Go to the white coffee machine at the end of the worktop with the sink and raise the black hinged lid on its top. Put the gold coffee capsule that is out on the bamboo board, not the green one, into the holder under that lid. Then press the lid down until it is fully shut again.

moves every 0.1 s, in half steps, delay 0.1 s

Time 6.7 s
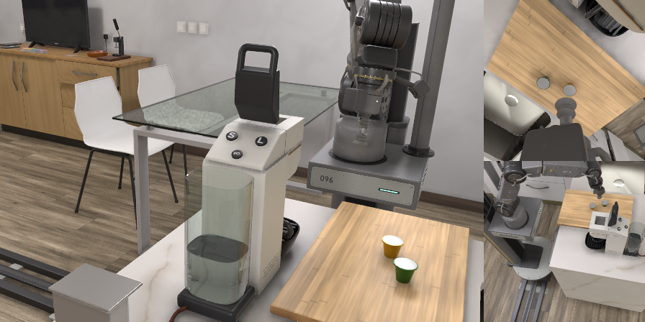C520 R557569448491599488464507593040e570495537

R556586508510530490500e497518468
R556584508510530490500
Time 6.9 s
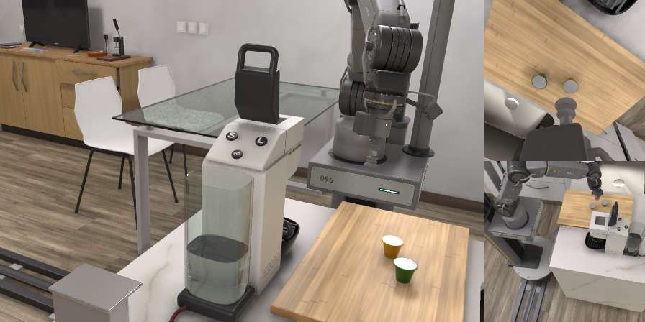C520 R562577448493599492473506596040e570496534

R554582508510528490500
R548576506508524490500
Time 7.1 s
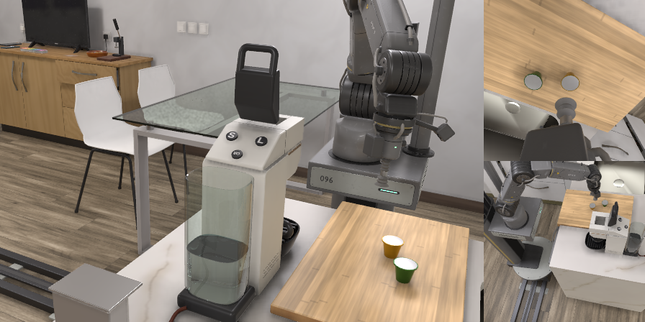C520 R568586449496600496484503599040e570499530

R536556505506518492500
R524536503504512496500
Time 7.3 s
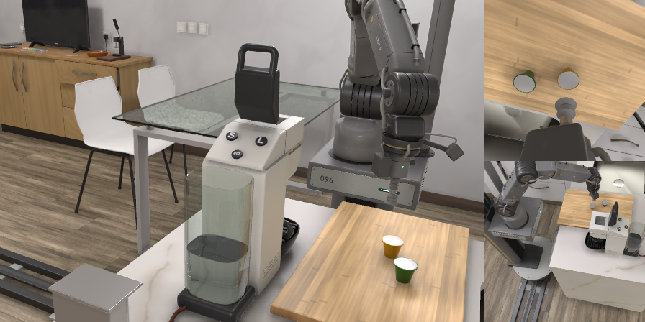C520 R572593449499600499491501600040e570501526

R512518502502506498500
hold
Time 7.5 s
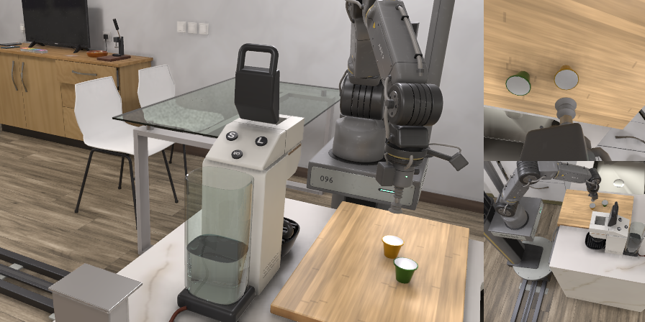C520 R574595450500600500494500600040e570502525

hold
R500512502
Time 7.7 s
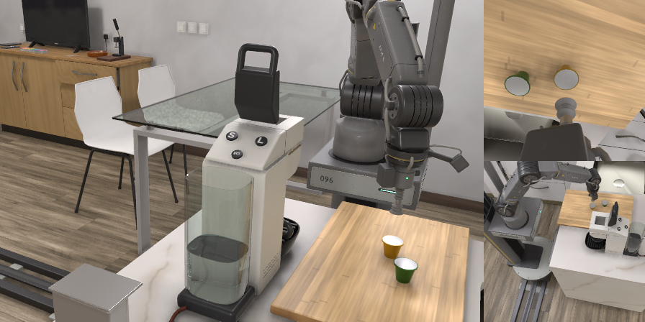C520 R574595450500600500494500600040e570502525

R502528502
R504542500
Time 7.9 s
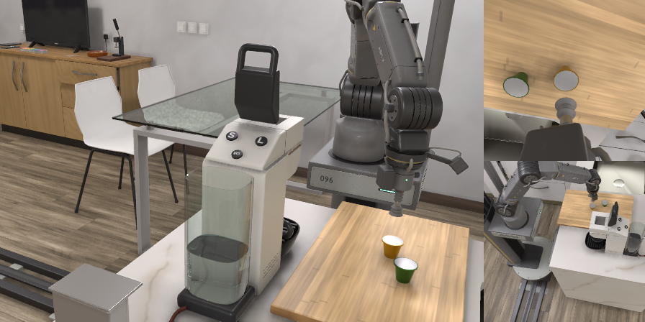C520 R574598450500600500494500600040e570503524

R504552500
R502548500
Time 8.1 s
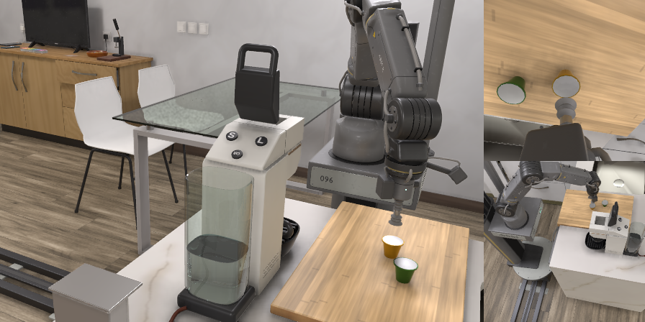C520 R575604450500600500494500600040e570505522

R500538500
R502528502
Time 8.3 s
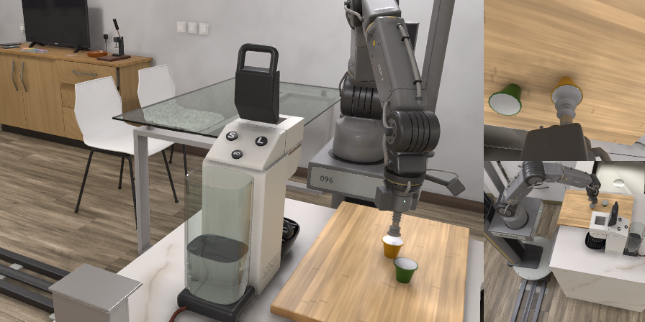C520 R575609450500600500494500600040e569506520

R502518500
R500510500
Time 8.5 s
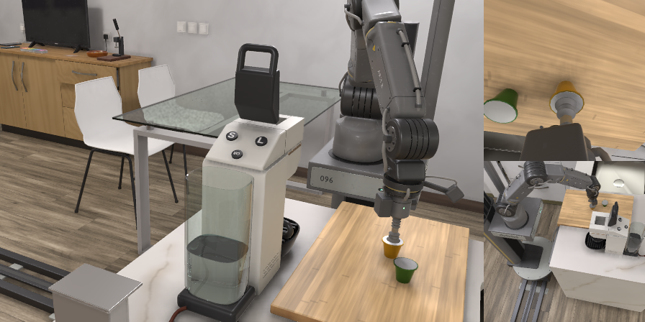C520 R575610450500600500494500600040e570507519

hold
hold
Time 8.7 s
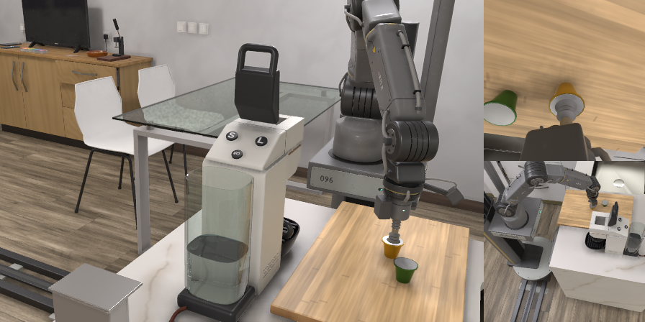C520 R575611450500600500494500600040e569507519

R498500500500500500460
hold
hold
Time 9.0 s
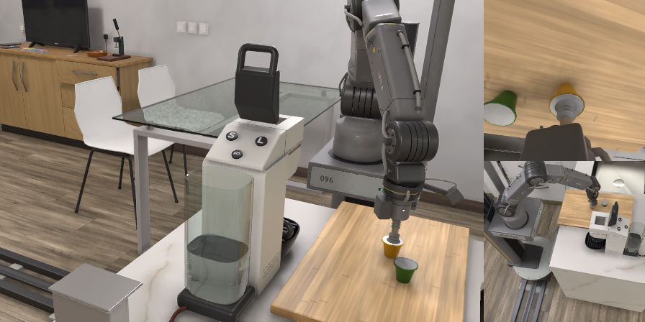C520 R575610450500600500494500600040e569507519

R500502500
hold
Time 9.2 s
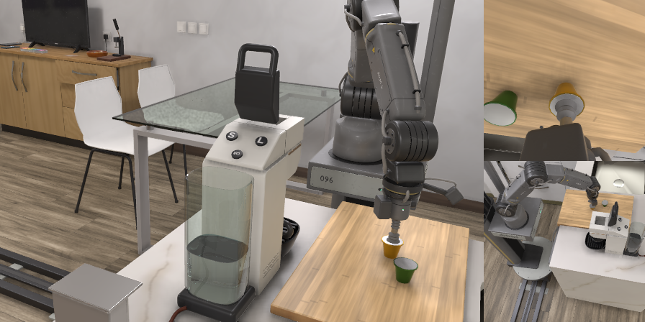C520 R575610450500600500494500600000e569507519

hold
hold
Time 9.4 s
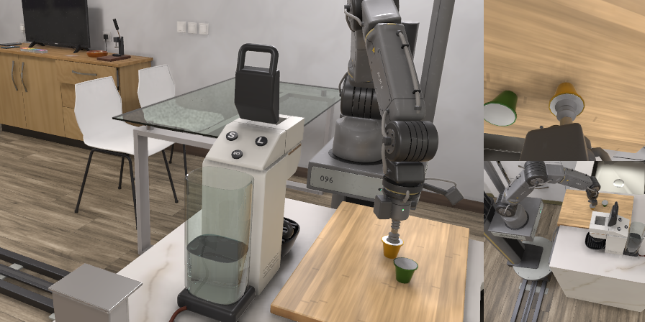C520 R575610450500600500494500600000e569507519

hold
R500486500
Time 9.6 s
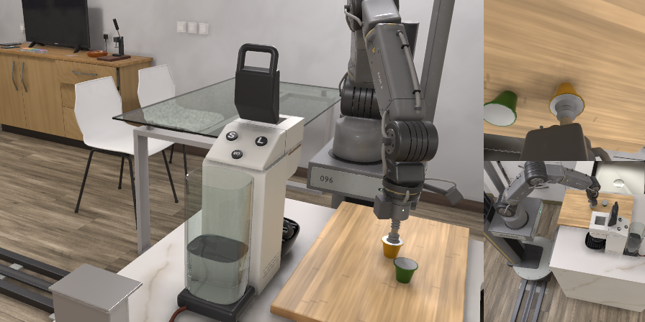C520 R575611450500600500494500600000e569507519

R500466500
R496440500
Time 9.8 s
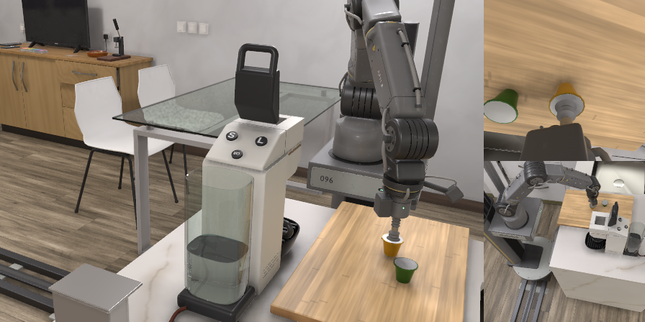C520 R574605450500600500494500600000e570506520

R490420498e497474534
R476412499
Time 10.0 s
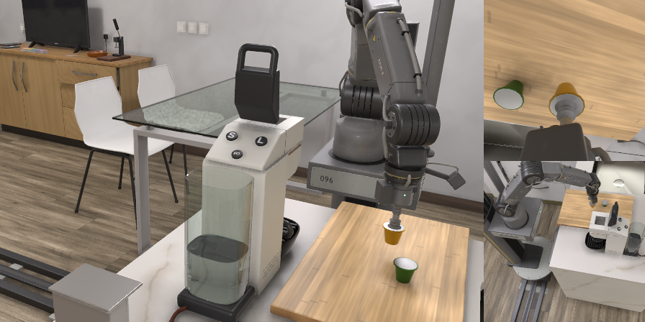C520 R573596450500600500494500600000e570503524

R460410498
R452412496
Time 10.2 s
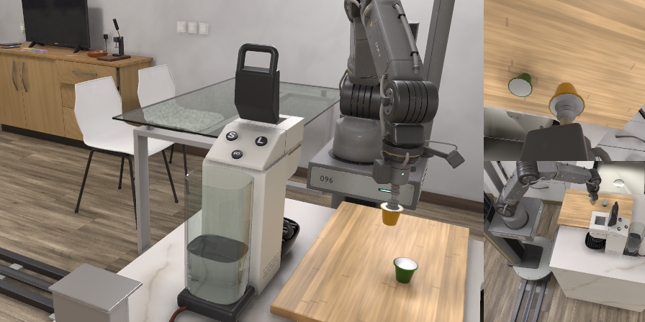C520 R568586450500600500494500600000e569500528

R446414496
R442416496
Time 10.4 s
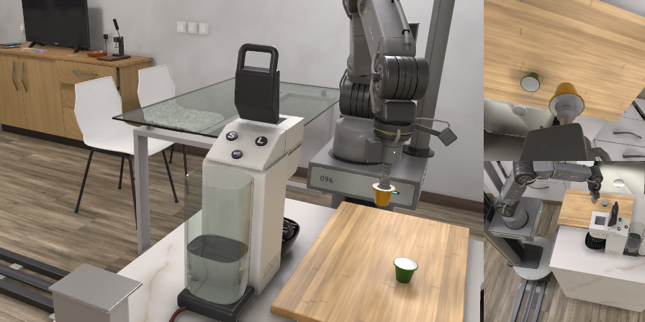C520 R563579449500600500494500600000e569498531

R442416496
R444416496
